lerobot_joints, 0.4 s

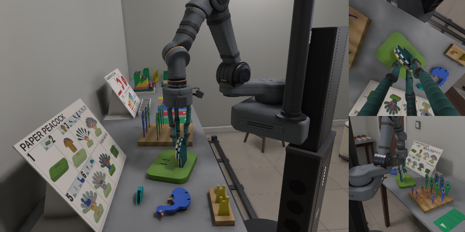R joints -37 -39 16 131 -10 39 -47, 251 352 116, 0 0 -100, -92 -38 0, 31. Torso joints 723. Base. Camera -268 940 476, 64 -70 -32, -75 -66 -4
{"j1.pos": -36.7, "j2.pos": -39.0, "j3.pos": 15.6, "j4.pos": 131.4, "j5.pos": -9.6, "j6.pos": 38.6, "j7.pos": -47.0, "grip.pos": 24, "t1.pos": 723.5, "forward.pos": 0.0, "left.pos": 0.0, "turn_left.pos": 0.0}

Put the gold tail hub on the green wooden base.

{"j1.pos": -40.2, "j2.pos": -34.5, "j3.pos": 16.3, "j4.pos": 130.1, "j5.pos": -9.4, "j6.pos": 39.1, "j7.pos": -23.4, "grip.pos": 20, "t1.pos": 723.5, "forward.pos": 0.1, "left.pos": -0.1, "turn_left.pos": 0.0}
